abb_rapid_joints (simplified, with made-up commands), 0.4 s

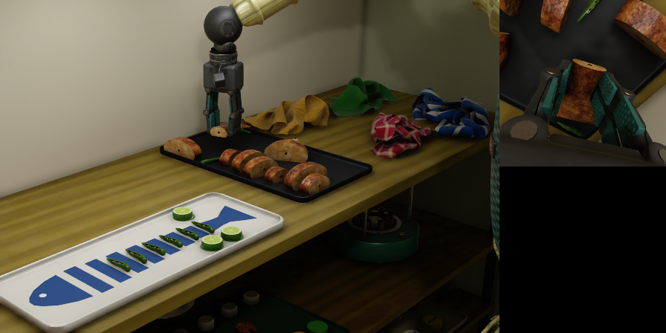R joints 128 51 32 97 -67 -62 -50, 756 -433 62, 0 1 -100, 98 -20 0, 40. Torso joints 610. Base. Camera 353 1330 656, 18 -92 -36, -98 -19 0
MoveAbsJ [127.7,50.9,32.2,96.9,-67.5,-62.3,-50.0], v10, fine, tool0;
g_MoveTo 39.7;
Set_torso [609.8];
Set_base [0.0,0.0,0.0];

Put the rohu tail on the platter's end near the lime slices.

MoveAbsJ [128.9,44.9,33.4,103.3,-66.4,-60.1,-35.7], v300, fine, tool0;
g_MoveTo 35.3;
